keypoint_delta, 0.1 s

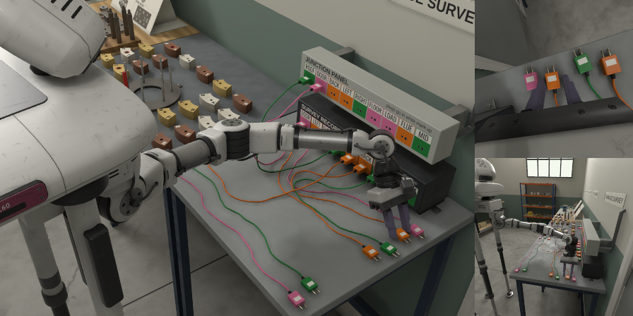R 404 924 925, 25 87 -42, -87 1 -50, 34. Base. Camera 941, 0 60 80, 100 0 0

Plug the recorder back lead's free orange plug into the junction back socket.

R500500500471500483529499517 B500500500
